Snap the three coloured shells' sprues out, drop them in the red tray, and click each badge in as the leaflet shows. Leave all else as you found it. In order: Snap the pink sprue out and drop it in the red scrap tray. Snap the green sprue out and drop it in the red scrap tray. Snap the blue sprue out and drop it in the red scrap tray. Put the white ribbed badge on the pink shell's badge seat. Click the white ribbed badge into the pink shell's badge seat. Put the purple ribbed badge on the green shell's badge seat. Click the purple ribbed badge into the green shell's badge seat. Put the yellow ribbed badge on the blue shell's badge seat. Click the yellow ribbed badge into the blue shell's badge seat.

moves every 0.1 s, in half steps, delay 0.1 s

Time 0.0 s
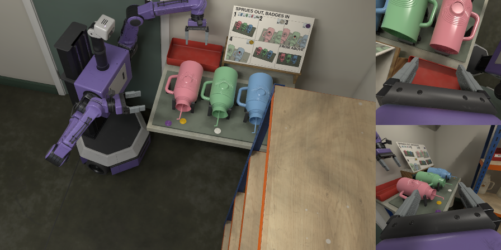C556 R461878531596507526527479406094e356931483 L526889636502590456400505505094e444860656

hold
B500500497
B500500490
B500500479
L500500498 B500500467
R498500498 B500500457
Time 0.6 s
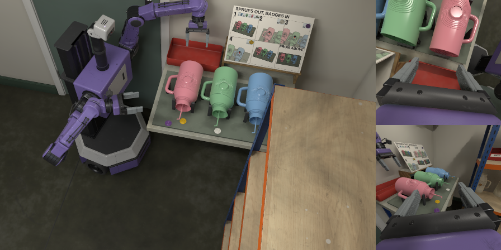C556 R456878528598507521522479405094e349931485 L527889629500590456401505511094e446860653

B500500448
L500500498 B500500441
R498500500 B500500434
B500500428
R498500500 L498500498 B500500423
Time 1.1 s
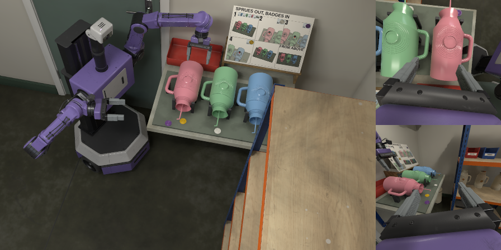C556 R435878515600507499500479402094e321931497 L527889597490590458406505532094e453860639

B500500419
B500500418
L500498500 B500500418
B500500419
B500500421
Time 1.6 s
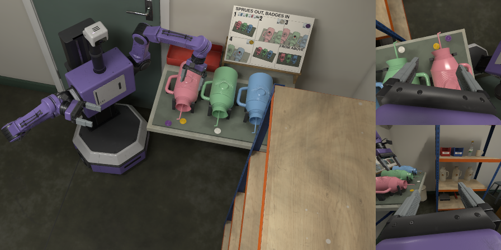C556 R403878505595507469471479406094e289932522 L515889557478590462419505559094e457860619

B500500425
B500500431
B500500438
B500500446
L502500502 B500500455
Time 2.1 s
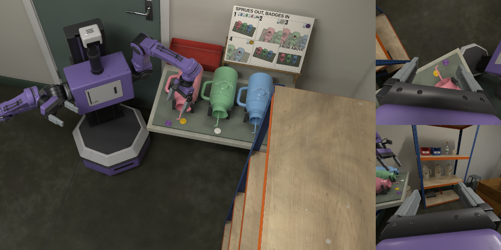C556 R374878505584507446448479417094e270932549 L496889526469590469437505578094e456860602

R502500500 B500500464
B500500474
L502500502 B500500485
R504500500 L502500502
hold
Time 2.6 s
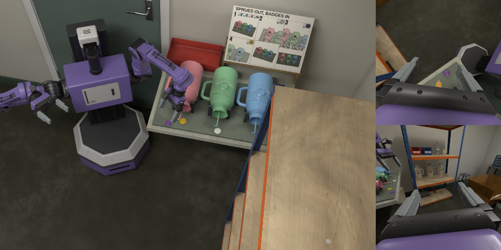C556 R367878506580507440443479421094e265931559 L490889519467590471443505582094e454860596

L502500502
hold
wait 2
R500498500 L500498500
R500492500e500492500 L500492500e500492500
R500482500e500482500 L500482500e500482500
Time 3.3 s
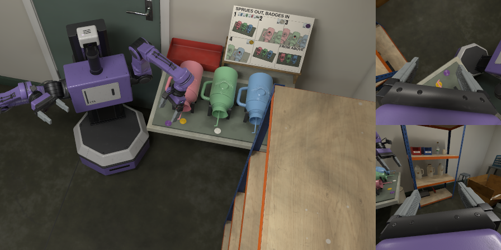C556 R368878506580507440443479421094e265931559 L490889520467590471442505582094e454860597

R500470500e500470500 L500470500e500468500
R500458500e500458500 L500458500e500456500
R500446500e500446498 L500446500e502448500
R500434502e500436496 L500434500e504446500
R500434502e500436496 L500434500e506446500
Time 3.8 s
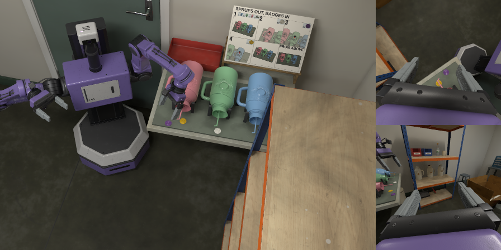C556 R368869506580507440443479421094e265922558 L490879520467590471442505582094e455851597

R500438500e500440498 L500438500e504446500
R500444500e500444500 L500444500e502446500
R500444500e500446500 L500446500e500446500
R500448500e500448500 L500448500e498446500
R500446500e500446500 L500446502e500446500
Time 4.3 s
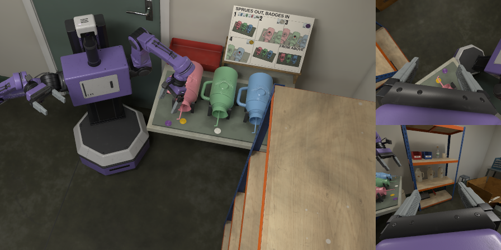C556 R367857506580507440443479421094e265910558 L490868520467590471442505582094e455840597

R500448500e500448500 L500448500e498446500
R500446500e500446500 L500446500e500446500
R500448500e500448500 L500448500e500446500
R500446500e500446500 L500446500e500446500
R500446500e500446500 L500446500e500446500
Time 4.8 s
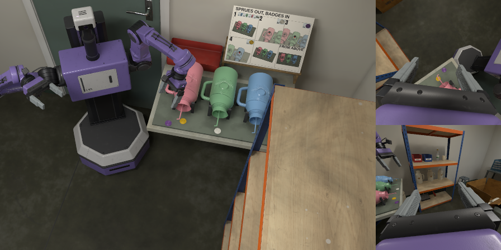C556 R368846506580507440443479421094e265899558 L490857520467590471442505582094e455829597

R500444500e500444500 L500444500e500446500
R500446500e500446500 L500446500e500446500
R500448500e500448500 L502448500e500446500
R500448500e500448500 L502448500e500446500
R500446500e500446500 L500446502e500446500
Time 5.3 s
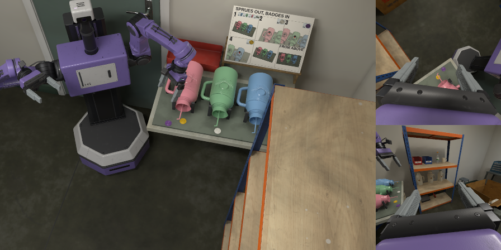C556 R367834506580507440443479421094e265888558 L490845520467590471442505582094e455817597

R500446502e500446500 L500446502e500446500
R500446502e500446500 L500446502e498446500
R500450502e500450502 L500450500e496446500
R500458500e498456506 L500460500e492446498
R500472500e498468504 L500472500e494460500
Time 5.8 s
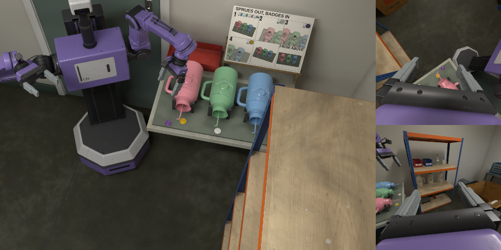C556 R367824506580507440443479421094e265877558 L490835520467590471442505582094e455806597

R500484500 Le496476500
hold
hold
hold
hold
L498500496
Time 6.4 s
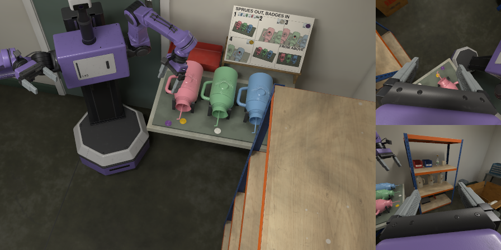C556 R368822506580507440443479421094e265875559 L490833520467590471442505582094e454803597

L495504490498500504500
L489512477496502508500
L484518465491502511500e514502497
L477526452487502515500e520502495
L468532440485502519500e526504496
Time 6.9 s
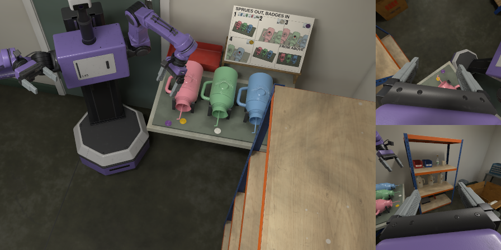C556 R367822506580507440443479421094e265875559 L488835515462587468443505582094e456804596

L460536429483502523500e531506492
L451540419478502527500e535508490
L446544410476500531500e539508488
L438544406474496532500e541510489
L432544404474494534500e545512489
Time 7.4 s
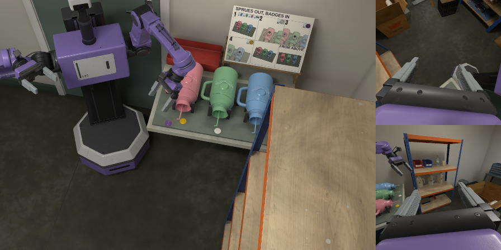C556 R367822506580507440443479421094e265875559 L478844498446573457443506582094e463805593

L428540403472490534500e549514489
R500500500 L424538403472488534500e553518489
L422534407472482534500e557520490
L421530413474478534500e559522492
L423524421476474531500e561524494
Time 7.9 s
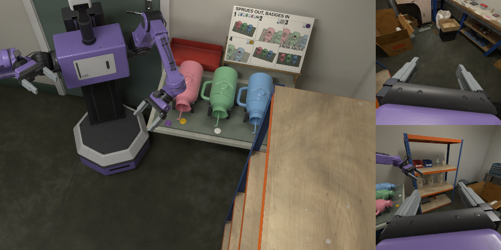C556 R368822506580507440443479421094e265875559 L462852478436548440434506575094e474809590

L426518431478472529500e561528494
L430514441482470525500e562532496
L437508454485466521500e564534498
L444502466489464517500e564536500
L453496481493464514500e564538504
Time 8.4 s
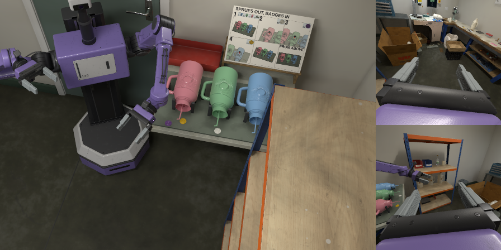C556 R368822506580507440443479421094e265875559 L447855466444529422419501558094e486815589

L462490496497464510500e564540506
L471484508502464506500e562542508
L483482521506464502500e560544510
L494480534508466501500e555544514
L505478544512468499500e551544515
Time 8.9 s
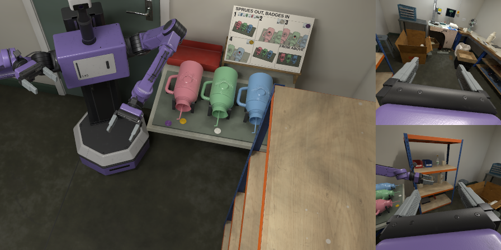C556 R367822506580507440443479421094e265875559 L442852468465528411407497536094e499824591

L517478553514468497500e547542517
L524480560516470495500e543540517
L532484566518472493500e539538518
L536486568520472493500e535536516
L538490571522474495500e529532516
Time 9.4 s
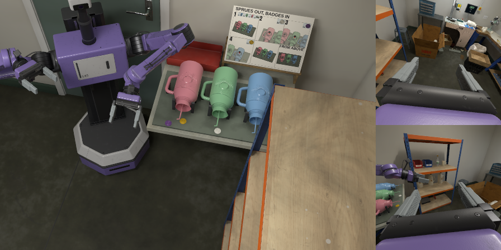C556 R368822506580507440443479421094e265875559 L446848480485539409401498515094e508832594

L538494571524476496500e525528514
L538498571524478496500e521526513
L536500568524480498500e517522513
L532504566524484498500e515520511
L526504560522486499500e513516509
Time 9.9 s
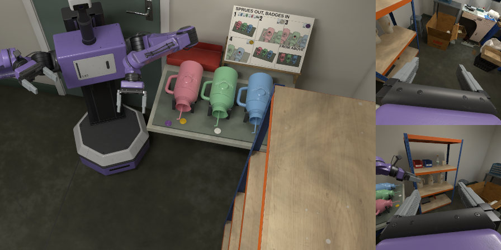C556 R368822506580507440443479421094e265875559 L455847496501555416400499499094e513838598

L523506554520488499500e510514507
L519506545516490499500e508510506
L516504539514492499500e506508504
L510504529512494501500e504506502
L507502520508496501500
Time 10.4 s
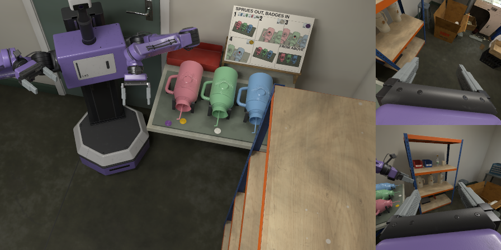C556 R368822506580507440443479421094e265875559 L458848504506563422400500493094e515841599

L503502510
hold
hold
hold
B502500500
B508500499
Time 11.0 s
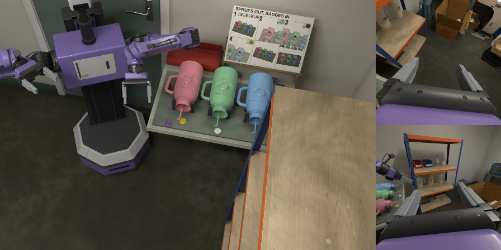C556 R368822506580507440443479421094e265875559 L458848505506564423400500492094e515841599

B516500498
B524500498
B532500498
B539500497
B546500496
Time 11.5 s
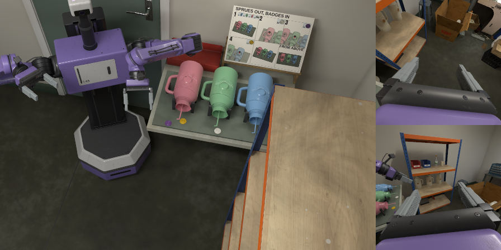C556 R371821491580507440442479421094e269875546 L462848490506564423400500493094e519841585

B552500496
B558500496
B562500495
B566500494
B570499494
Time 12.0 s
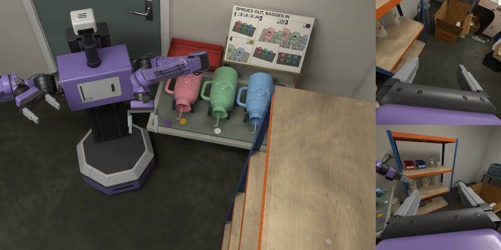C556 R378822464579507439441479422094e277875519 L469848461505564423400500494094e527841554

L500500500 B572499494
B573500496
B574500497
B574500495
B572499494
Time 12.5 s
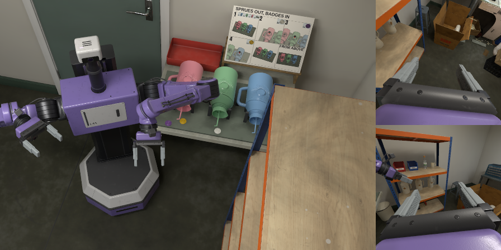C556 R386822427577507437440479423094e286875484 L477848423503564423400500496094e537841514

B570500495
B567500496
B562500496
B557499494
B552500496
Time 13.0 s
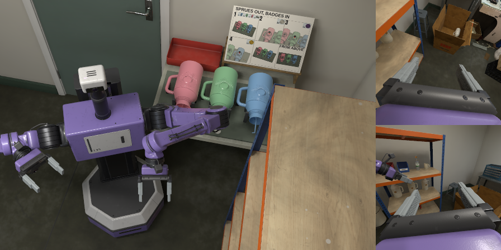C556 R393822392576507435438479424094e293875453 L484848385501564423400500498094e545841479

B546500498
B539500498
B532500496
B524500498
B516500499
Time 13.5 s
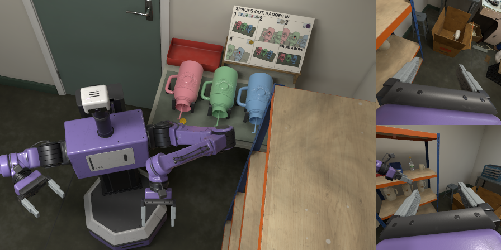C556 R396822375576507435437479425094e298875435 L487848368501564423400500499094e550841459

B508500500
B502500502
R500498504 B499500507
B499500514
B500500522
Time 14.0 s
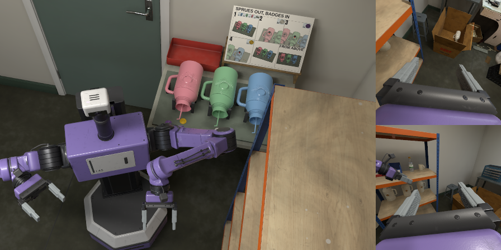C556 R398821374577507436439479424094e299875431 L489848368502564423400500497094e551841459

B500500528
B500500534
L502500502 B500500540
R502500502 B500500547
L502500502 B500500552
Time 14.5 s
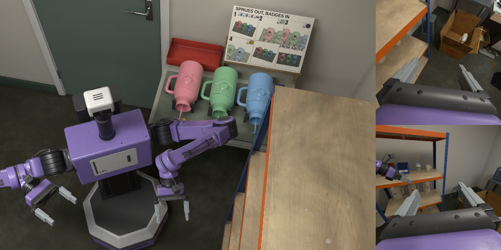C556 R413822371585507447449479416094e306875415 L504848378512564424401500484094e552841476

B500500557
B500500562
L502500502500498500500 B500500567
B500500571
B500500575
